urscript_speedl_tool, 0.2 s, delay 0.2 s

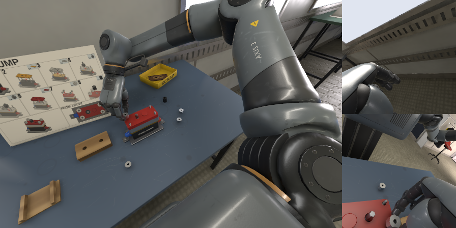R -172 346 310, 1 100 1, -20 1 -98, 7, tips 17 30 123, 25 62 125, 6 45 63, -14 43 56. L -620 274 -150, -1 100 0, 97 1 -23, 96, tips 17 13 122, 29 -106 123, 6 -107 125, -18 -107 121. Base. Camera 1285, 0 74 67, 100 0 0

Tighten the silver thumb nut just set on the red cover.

speedl(in_tool([-0.002, -0.008, 0.002, -0.01, 0.01, 1.90]), a=5) # right
rq_move(255) # right
set_thumb([0.000, 0.016, -0.006]) # right
set_index([0.000, -0.016, -0.005]) # right
set_middle([0.000, 0.000, 0.000]) # right
set_ring([0.000, 0.000, 0.000]) # right
speedl(in_tool([0.000, 0.000, 0.000, 0.00, 0.00, 0.00]), a=5) # left
rq_move(0) # left
set_thumb([0.000, 0.000, 0.000]) # left
set_index([0.000, 0.000, 0.000]) # left
set_middle([0.000, 0.000, 0.000]) # left
set_ring([0.000, 0.000, 0.000]) # left
set_base([0.000, 0.000, 0.00])
